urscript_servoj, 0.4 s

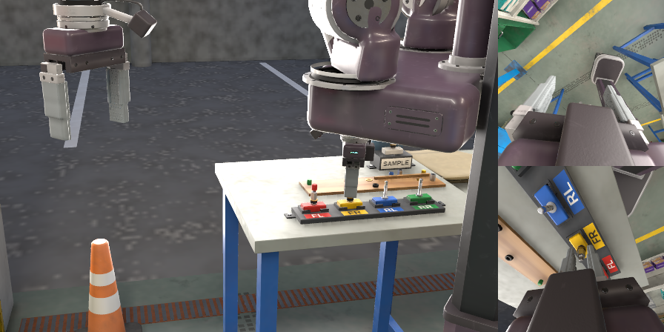R joints 22 55 48 106 1 -30 134, 222 -256 57, 1 -1 -100, -40 92 -1, 24. L joints 43 10 30 100 0 40 -43, 324 433 357, 0 0 -100, 0 -100 0, 94. Torso joints 949. Base. Camera -262 970 562, 50 -80 -33, -85 -53 1
servoj([0.3903, 0.9614, 0.8434, 1.8566, 0.0128, -0.5318, 2.3301]) # right
rq_move(189) # right
servoj([0.7476, 0.1797, 0.5298, 1.7374, -0.0010, 0.6951, -0.7467]) # left
rq_move(0) # left
set_torso([0.949])
set_base([0.000, 0.000, 0.0000])

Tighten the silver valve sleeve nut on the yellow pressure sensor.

servoj([0.3938, 0.9581, 0.8502, 1.8502, 0.0122, -0.5259, 1.3762]) # right
set_base([0.000, 0.000, 0.0001])
